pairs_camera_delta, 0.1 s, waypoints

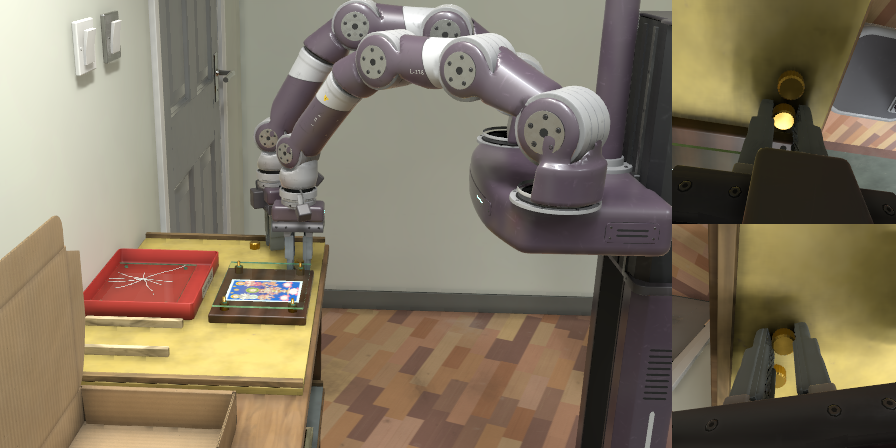R -125 36 1724, 0 95 31, 33 30 -90, 21. L -71 78 1602, -1 95 31, 100 2 -4, 21. Base. Camera 613, 1 -95 -32

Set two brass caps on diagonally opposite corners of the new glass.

R: position x=+0 y=-1 z=+0 rotation rx=+0.2 ry=+0.2 rz=+0.3 grip=-21 | L: position x=+0 y=-1 z=+0 rotation rx=+0.4 ry=-0.3 rz=+0.0 grip=-21 | base forward=+0 left=+0 turn_left=+0.0
